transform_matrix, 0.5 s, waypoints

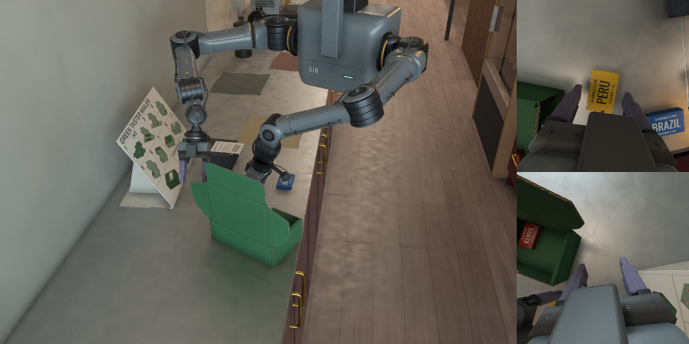R 597 -227 145, 45 22 -87, 43 -90 0, 61. L 437 -115 41, 0 -34 -94, -100 0 0, 76. Base. Camera 1597 727 1063, -68 -48 -55, -55 83 -4
right matrix: 0.782 0.428 0.453 0.597 0.369 -0.904 0.216 -0.227 0.502 -0.002 -0.865 0.145; gripper: 0.061
left matrix: -0.004 -1.000 0.002 0.437 -0.942 0.003 -0.336 -0.115 0.336 -0.003 -0.942 0.041; gripper: 0.076
base: 0.000 0.000 0.000

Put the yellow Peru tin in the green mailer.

left matrix: -0.003 -1.000 0.002 0.436 -0.942 0.002 -0.337 -0.115 0.337 -0.003 -0.942 0.019; gripper: 0.048
